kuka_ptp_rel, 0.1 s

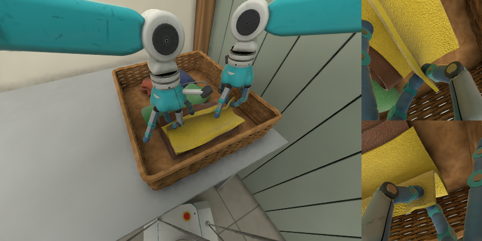R joints 51 39 -67 86 68 -85 -163, 427 -215 98, -14 -5 -99, -79 -60 15, 0, tips 0 -6 119, 83 0 119, 0 7 120, -75 0 122. L joints 63 10 -80 74 72 -77 107, 371 -20 97, -13 -3 -99, -85 -52 13, 0, tips 0 8 121, 75 0 122, 0 -4 119, -83 0 119. Torso joints 582. Base. Head -9 51. Camera 151 -11 390, 61 -9 -78, -15 -99 0

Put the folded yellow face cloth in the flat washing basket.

R: PTP_REL {A1 0.18, A2 -0.87, A3 -0.19, A4 -1.68, A5 0.01, A6 0.12, A7 -0.63}
L: PTP_REL {A1 -0.25, A2 -0.20, A3 0.01, A4 -1.14, A5 0.19, A6 0.31, A7 -1.12}
